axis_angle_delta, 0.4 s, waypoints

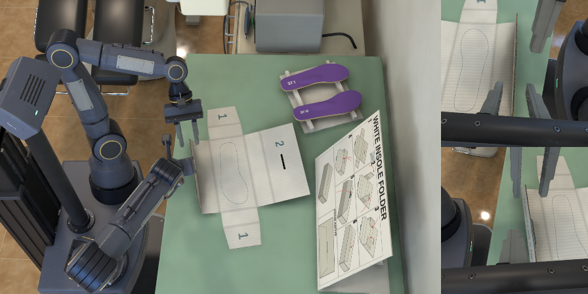R 310 70 97, 5 60 -80, 98 14 16, 0. L 331 155 98, 13 -58 -81, -99 -13 -6, 35. Base. Camera 530 -840 1602, -6 54 -84, 100 3 -5

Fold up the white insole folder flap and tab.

right position: 0.0 0.1 0.0; rotation: 0.35 -0.75 -0.56 0.8; gripper: 0.0
left position: 0.4 -1.8 -3.0; rotation: 0.07 -0.57 0.82 1.9; gripper: 2.7
base: 0.0 0.0 0.0
